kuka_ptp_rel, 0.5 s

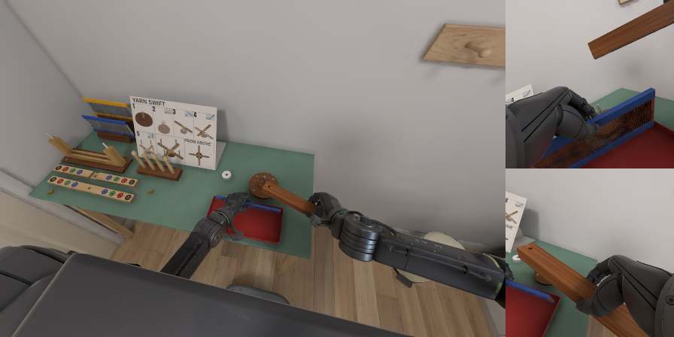R joints 46 56 -89 133 1 -64 110, 402 -106 238, 13 40 -91, 99 -14 8, 29, tips 13 18 105, 17 61 105, 4 58 105, -11 56 102, -23 57 92. L joints -19 12 -16 104 11 -15 14, 429 97 125, 42 -38 -82, -88 2 -47, 4, tips 13 -30 104, 19 -47 105, 5 -47 105, -9 -36 47, -18 -35 43. Torso joints 923. Base. Head 12 54. Camera 124 14 784, 57 12 -81, 21 -98 0

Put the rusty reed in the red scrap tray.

R: PTP_REL {A1 -0.01, A2 0.00, A3 -0.01, A4 0.06, A5 -0.03, A6 -0.06, A7 0.01}
R: GRIP(14.3)
L: PTP_REL {A1 -0.50, A2 -0.73, A3 0.22, A4 -1.08, A5 -0.76, A6 2.68, A7 -0.61}
L: GRIP(0.0)
L: SET_index({index_x 0.1, index_y 0.2, index_z -1.5})
